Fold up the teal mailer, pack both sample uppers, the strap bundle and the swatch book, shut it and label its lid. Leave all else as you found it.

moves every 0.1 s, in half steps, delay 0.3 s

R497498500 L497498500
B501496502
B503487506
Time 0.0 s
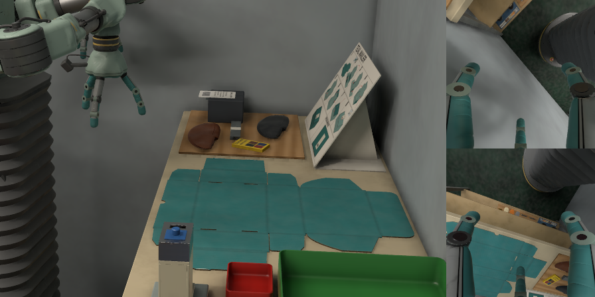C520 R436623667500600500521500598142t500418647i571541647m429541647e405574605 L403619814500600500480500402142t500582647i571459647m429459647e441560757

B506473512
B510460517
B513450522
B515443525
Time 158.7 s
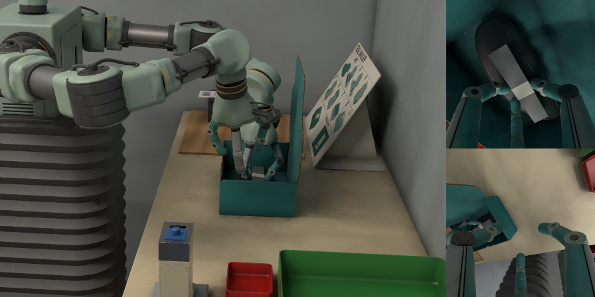C520 R514625607514595527414526456069t500457647i537521647m463521647e451579546 L525663671500600500600500499034t500529646i519483642m487482642e491592732

Li503501501m493503502
Lt500494499i495505499m505506499
Lt500486496i485510495m516511494
Lt500478493i476514490m525515489
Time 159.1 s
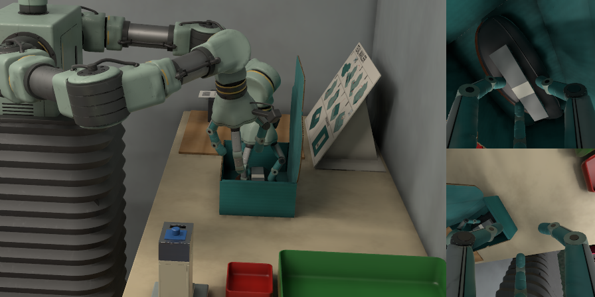C520 R514625607514595527414526456069t500457647i537521647m463521647e451579546 L525663671500600500600500499057t500538646i531481646m470481646e491592732

Li481511492m519511492
Lt500490498i495505499m506506499
Lt500497501i508499504m493501504
Lt500502502i515496506m486497505
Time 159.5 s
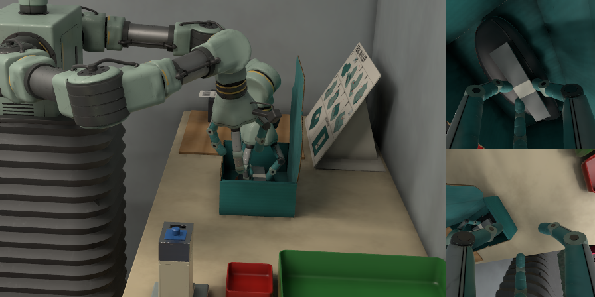C520 R514625607514595527414526456069t500457647i537521647m463521647e451579546 L525663671500600500600500499029t500529644i516488641m485488641e491592732

hold
L499496501
L499480501
L497456503
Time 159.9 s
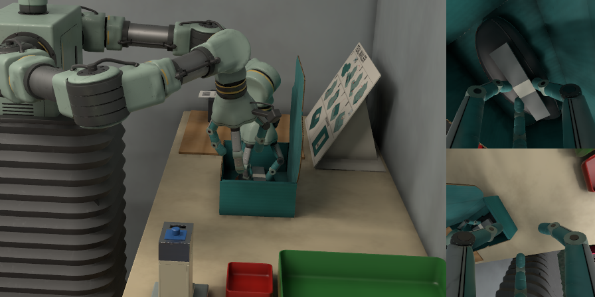C520 R513625607514595527414526456069t500457647i537521647m463521647e451579546 L525662671500600500600500499037t500530646i522486645m480487645e491592732

L499420504t500502500i501499500m498499500
L497398511500496500500t500504500i503498500m496497500
L493404538500490500500t500505500i504497500m495497500
L490426569500482500500t500503500
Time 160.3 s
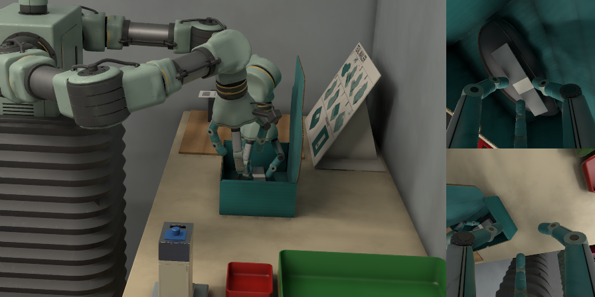C520 R514625607514595527414525456069t500457647i537521647m463521647e451579546 L525659671500600500600500499045t500531646i527485647m474485646e491590732

L488454603500474500500t500505500i504497500m495497500
L485472626500470500500
L484482639500466500500t500505500i505497500m495497500
L482486643499464501500
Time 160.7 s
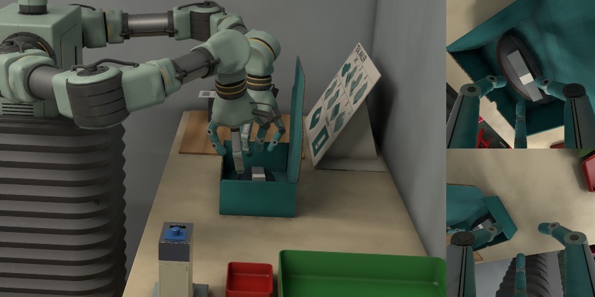C520 R513625607514595527414526456069t500457647i537521647m463521647e451579546 L525644677500600500600500506055t500536647i531482647m470482646e491581737

L482486643499464501500t500505500i505497500m495497500
L482486640500464500500i503498500
L484488639500464500500t500506500i505497500m495497500
L485490632501464501500t500504500i503498500
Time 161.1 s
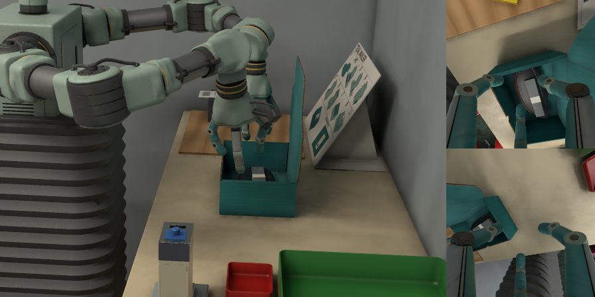C520 R514625607514595527414526456069t500457647i537521647m463521647e451579546 L522641700500600500597500525066t500541646i536479647m465480646e486578758

L492494613501460501500t500506500i506497500m495497500
L499496589501458501500t500503500i504498500
L506500565500454500500t500505500i505497500m495497500
L510502549500452500500
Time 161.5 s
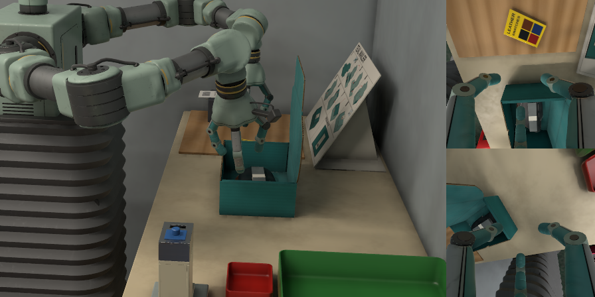C520 R514625607514595527414526456069t500457647i537521647m463521647e451579546 L520640723500600500589500545077t500547646i540476647m460477646e477578776

L512504542500452500500t500505500i505498500m495497500
L511508540500452500500
L511524540500452500500t500505500i504498500m496497500
L511538540500452500500i503498500m497498500
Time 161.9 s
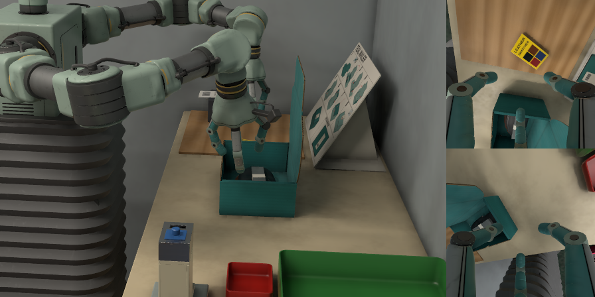C520 R514625607514595527414525456069t500457647i537521647m463521647e451579546 L521640734500600500574500567088t500552647i545474647m455474646e471579784

L509548534500458500500
L507546527500468500500
L503532517501480499500
hold
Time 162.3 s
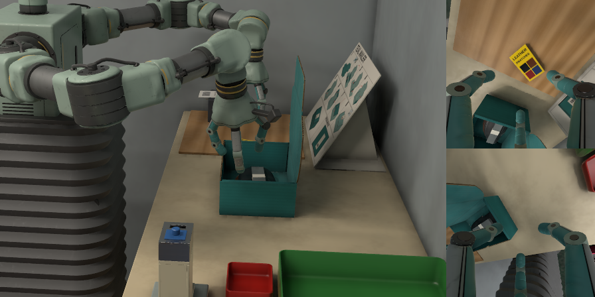C520 R514625607514595527414526456069t500457647i537521647m463521647e451579546 L523645740500600500553500585098t500558647i550472647m451471647e469582787

hold
L497498500500500500500
hold
hold
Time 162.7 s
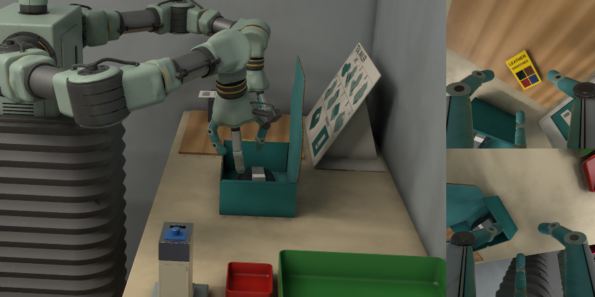C520 R514625607514595527414525456069t500457647i537521647m463521647e451579546 L524650743500600500542500591099t500558647i550471647m450471647e469586788

L497514500
L497534500
L497560500
L497576500
L497574500
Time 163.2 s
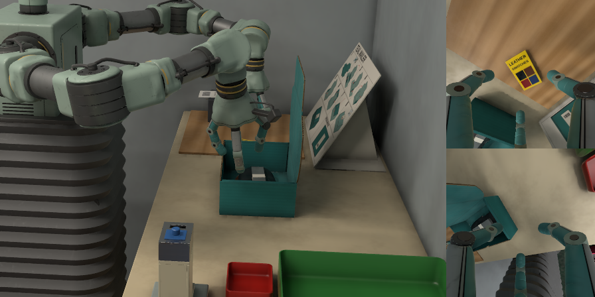C520 R514625607514595527414526456069t500457647i537521647m463521647e451579546 L524651743500600500543500590099t500558647i550471647m450471647e469587788

L497564500
L499544501
L496528501
hold
